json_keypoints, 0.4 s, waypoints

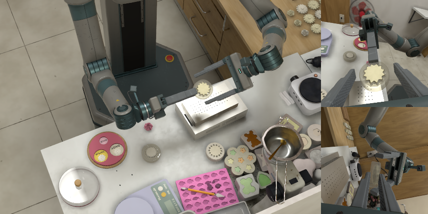R 529 51 958, -8 100 0, 34 3 94, 20. L 530 91 969, -13 -83 -54, -94 -8 34, 92. Base. Camera 1384 -390 2545, -46 17 -87, 32 95 2
{"right": {"points": [538.3, -68.9, 958.5, 521.8, 50.1, 939.7, 535.5, 51.3, 976.9]}, "left": {"points": [545.0, 191.1, 1033.8, 477.0, 87.1, 987.8, 582.4, 95.7, 949.7]}, "base": [0.0, 0.0, 0.000]}

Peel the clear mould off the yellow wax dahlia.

{"right": {"points": [538.3, -68.4, 958.6, 521.1, 50.6, 945.7, 536.3, 51.9, 971.0]}, "left": {"points": [545.7, 196.5, 1028.6, 478.0, 88.6, 991.8, 579.6, 99.5, 944.9]}, "base": [-0.1, 0.2, 0.000]}
